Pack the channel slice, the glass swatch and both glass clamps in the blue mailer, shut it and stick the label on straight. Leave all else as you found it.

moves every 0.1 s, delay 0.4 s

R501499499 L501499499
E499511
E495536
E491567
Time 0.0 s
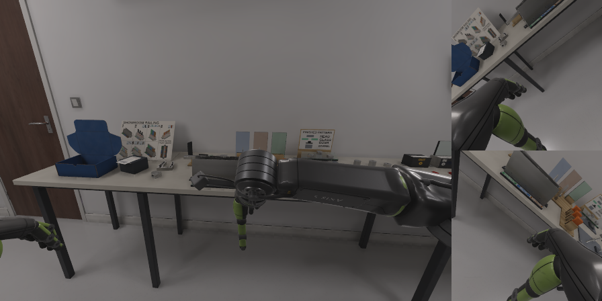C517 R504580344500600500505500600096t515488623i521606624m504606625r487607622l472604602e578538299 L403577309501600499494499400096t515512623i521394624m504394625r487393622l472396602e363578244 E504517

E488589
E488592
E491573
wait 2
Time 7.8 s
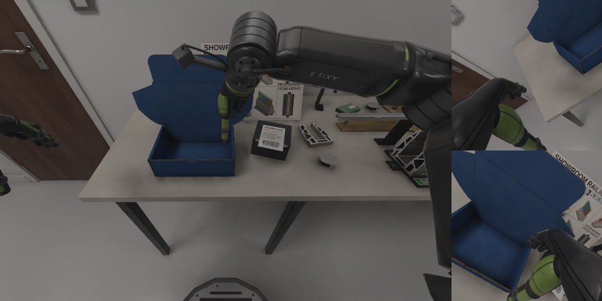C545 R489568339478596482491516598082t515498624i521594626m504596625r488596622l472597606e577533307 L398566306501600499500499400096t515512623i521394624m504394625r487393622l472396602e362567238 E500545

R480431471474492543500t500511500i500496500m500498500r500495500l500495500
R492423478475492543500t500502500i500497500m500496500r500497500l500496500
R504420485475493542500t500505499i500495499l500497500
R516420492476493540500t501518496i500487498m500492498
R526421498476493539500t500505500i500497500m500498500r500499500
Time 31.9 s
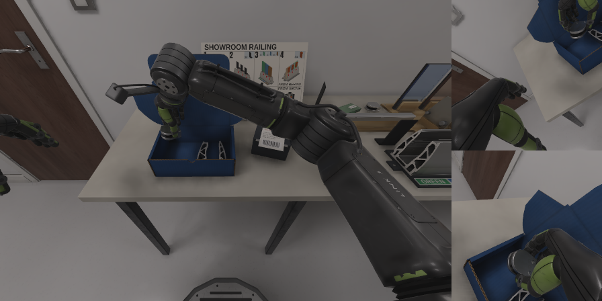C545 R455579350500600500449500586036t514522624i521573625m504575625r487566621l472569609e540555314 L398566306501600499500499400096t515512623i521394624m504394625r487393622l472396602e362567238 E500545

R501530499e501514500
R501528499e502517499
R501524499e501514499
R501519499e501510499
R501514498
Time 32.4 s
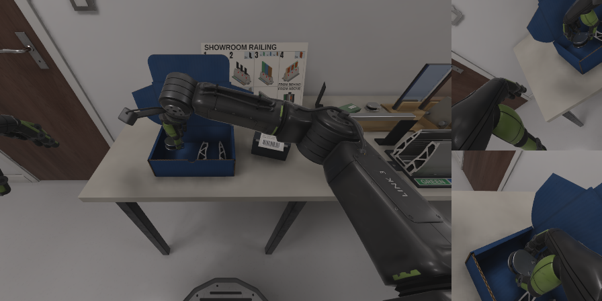C545 R455594350500600500448500585036t514522624i521573625m504575625r487566621l472569609e544558315 L398566306501600499500499400096t515512623i521394624m504394625r487393622l472396602e362567238 E500545

R501509498
R501504499
hold
hold
R501500499t502529491i500483496m500489497r501499500
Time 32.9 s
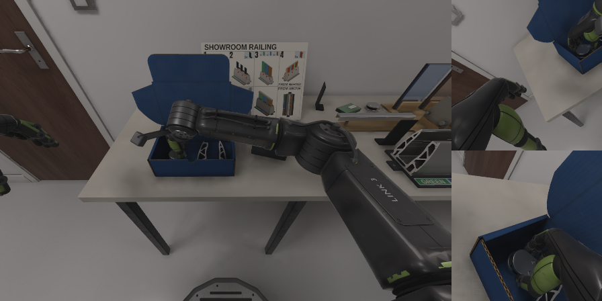C545 R455605350500600500448500586036t514523624i521573625m504575625r487566621l472569609e545564314 L398566306501600499500499400096t515512623i521394624m504394625r487393622l472396602e362567238 E500545

Rt501510498i500494499m500496499r500499500
Rt500499500i500501500m500501500r500501500l500501500
Rt500497500i499503500m500503500r500504500l500504500
Rt500496500i499505500m500505500r500506500l500506500
Rt501486500i500513500m500513500r500519500l501514500
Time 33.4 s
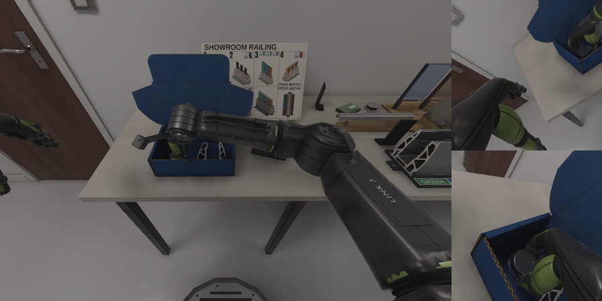C545 R455606350500600501448500585035t514523624i521572625m504574625r488566621l472569609e545564314 L398566306501600499500499400096t515512623i521394624m504394625r487393622l472396602e362567238 E500545

Rt501486500i500510500m500509500r500515501
Rt501492500i500505500m500503500
Rt500499500i500499500l500504500
Rt500502500l499502500
hold
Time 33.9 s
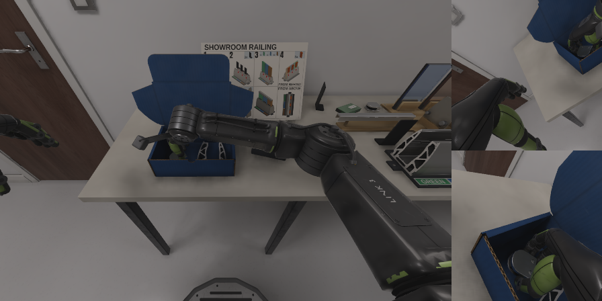C545 R455607350500600500448500586055t515513624i521582626m504584625r487578621l473580610e545564314 L398566306501600499500499400096t515512623i521394624m504394625r487393622l472396602e362567238 E500545

hold
R501496499
R501482499
R501467500
R501455500
R500449499
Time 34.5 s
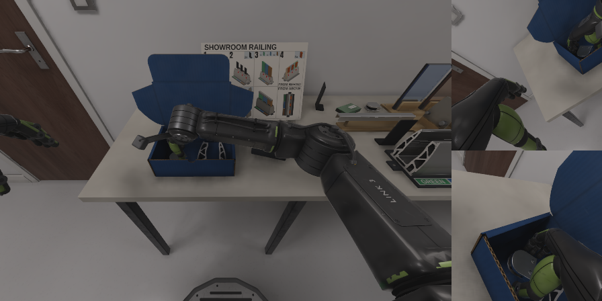C545 R455606350500600500448500586059t515509624i521584626m504584625r488584622l472586609e545564314 L398566306501600499500499400096t515512623i521394624m504394625r487393622l472396602e362567238 E500545

R501446497e495461499
R501445494e497449496
R501446492e499443491
R501447491e498444487
R502446490e497446483
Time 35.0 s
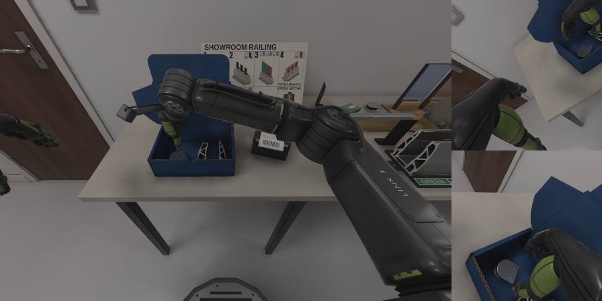C545 R455583349500600500448500585059t515509624i521584626m504584625r488584622l472586609e543550315 L398566306501600499500499400096t515512623i521394624m504394625r487393622l472396602e362567238 E500545

R502446490e495449479
R501447491e492458478
R500449491e490466479
R501453491e489472481
R502457492e490479484
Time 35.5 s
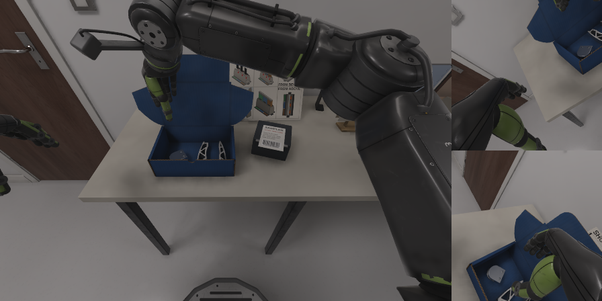C545 R455553345500600500448500585059t515509624i521584626m504584625r488584622l472586609e543520307 L398566306501600499500499400096t515512623i521394624m504394625r487393622l472396602e362567238 E500545

R501463493e488485487
R501469494
R501482497
R501494499500501500500
R502499500
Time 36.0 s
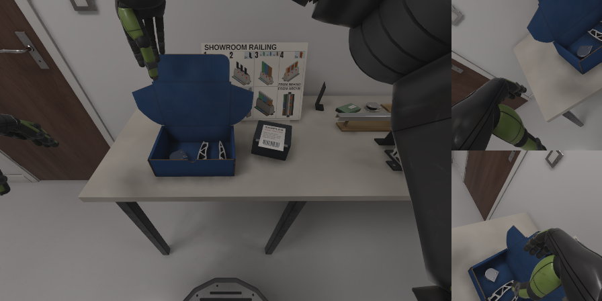C545 R455528341500600500448500585059t515509624i521584626m504584625r488584622l472586609e538506297 L398566306501600499500499400096t515512623i521394624m504394625r487393622l472396602e362567238 E500545

hold
hold
hold
hold
R502500500
hold
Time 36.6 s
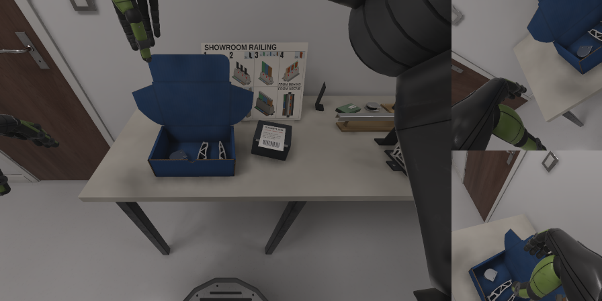C545 R455524340500600500449500586059t515509624i521584626m504584625r488584622l472586609e536504295 L398566306501600499500499400096t515512623i521394624m504394625r487393622l472396602e362567238 E500545

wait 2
B502497500
B506490500
B513480501
B520469501
B525460501
B529454501
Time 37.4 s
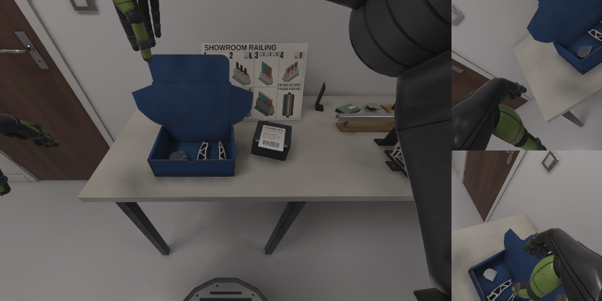C545 R456524340501600500449500586059t515509624i521584626m504584625r488584622l472586609e538504296 L399567306501600499500499400096t515512623i521394624m504394625r487393622l472396602e363567239 E500545

B532450502
B534448502
B533448502
B531451502
B528455501
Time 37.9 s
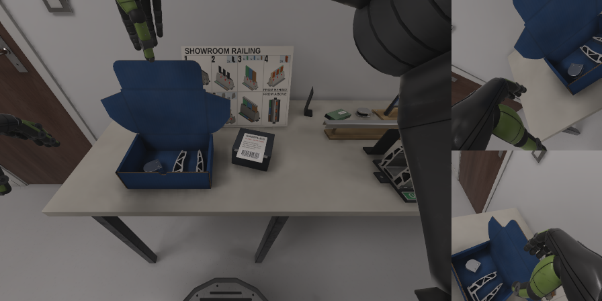C545 R456524340500600500449500586059t515509624i521584626m504584625r488584622l472586609e537504296 L399566306500600499500499400096t515512623i521394624m504394625r487393622l472396602e362567238 E500545

B524462501
B518471501
B512481501
B506491500
hold
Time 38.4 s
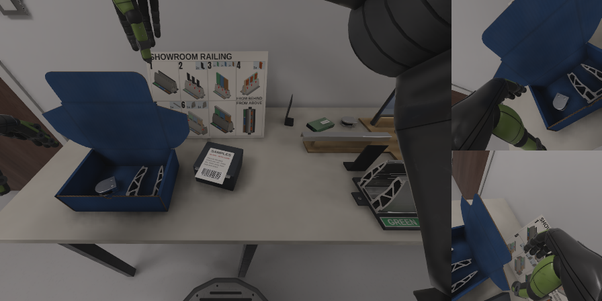C545 R455524340500600500449500586059t515509624i521584626m504584625r488584622l472586609e535504295 L398566306500600499500499400096t515512623i521394624m504394625r487393622l472396602e361567238 E500545

hold
hold
hold
hold
hold
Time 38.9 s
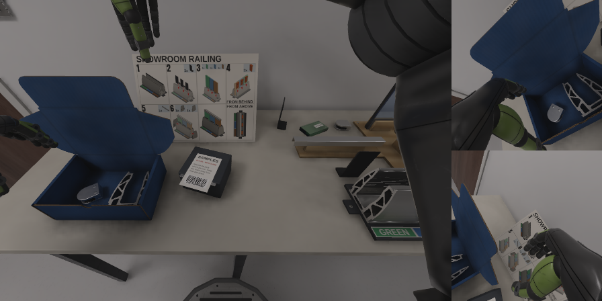C545 R455524340500600500449500586059t515509624i521584626m504584625r488584622l472586609e536504295 L398566306501600499500499400096t515512623i521394624m504394625r487393622l472396602e362568238 E500545

hold
hold
R515506504t500492500i500509500m500509500r500509500l501506499
R530513510
R541517515500501500500m500507500
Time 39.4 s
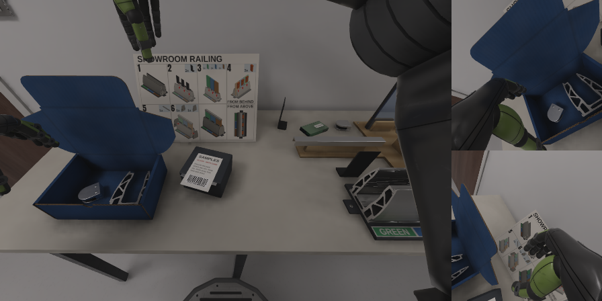C545 R455524340500600500449500586059t515509624i521584626m504584625r488584622l472586609e536504296 L398566306501600499500499400096t515512623i521394624m504394625r487393622l472396602e362567238 E500545

R544520517l500503499
R545521517500501500500e541512507
R545522517e540513504
R545521516500501500500e538515503
R545521516e536517501
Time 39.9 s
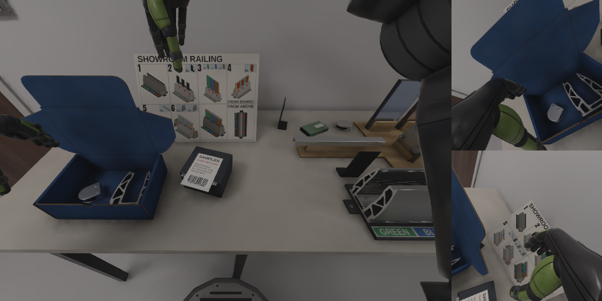C545 R471532346500600501449500586075t515502624i521592626m504592625r487593622l473592608e552509300 L399566306501600499500499400096t515512623i521394624m504394625r487393622l472396602e362567238 E500545

R546521517499501500500e535517499
R546521517e533518498
R545521517500501500500e531518496
R545522517e529519495
R546521517500501500500e528519494
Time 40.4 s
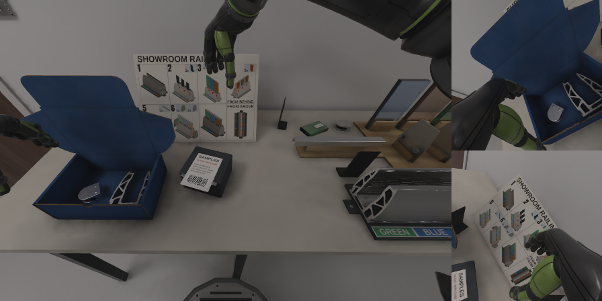C545 R496544356500600500451500587076t515501624i521592626m504592625r487593622l473594607e574517302 L398566306501600499500499400096t515512623i521394624m504394625r487393622l472396602e362567238 E500545

R545520517e525518493
R545521517500501500500e523517492
R546521517
R546521516
R546521517500501500500
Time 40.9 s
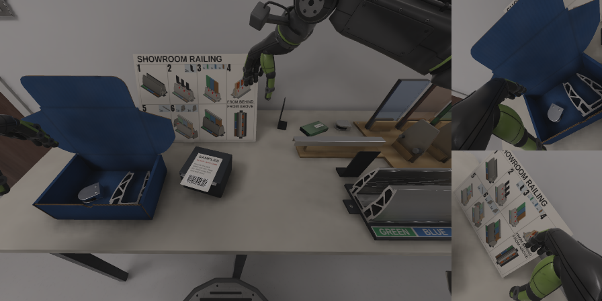C545 R520556366500600500452500588076t515501624i521592626m504592625r487593622l473594607e590528298 L398566306501600499500499400096t515512623i521394624m504394625r487393622l472396602e362567238 E500545

R545521517
R545521517501501500500
R545521517501501500500e509512496
R545521516500501499500e506510497
R543520516500501499500e503510499
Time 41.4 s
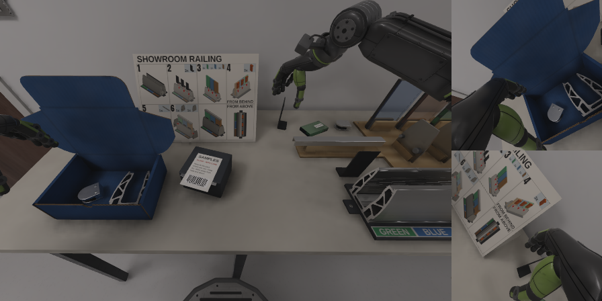C545 R545569376500600500454500589076t515501624i521592626m504592625r487593622l473594607e600538295 L398566306501600499500499400096t515512623i521394624m504394625r487393622l472396602e362568238 E500545

R540519515500501500500
R536516513
R532514512500501500500
R527512510
R522510508
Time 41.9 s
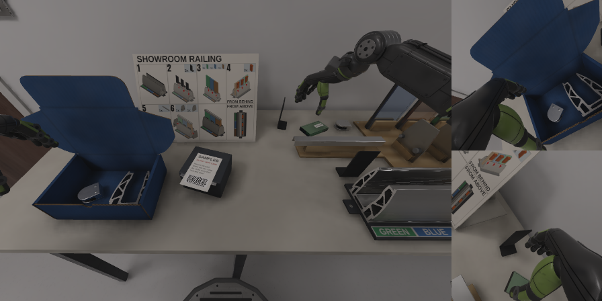C545 R569580386500600500455500589076t515501624i521592626m504592625r487593622l473594607e603544294 L398566306501600499500499400096t515512623i521394624m504394625r487393622l472396602e362567238 E500545

R513505504
R505500501
R501499499
hold
hold
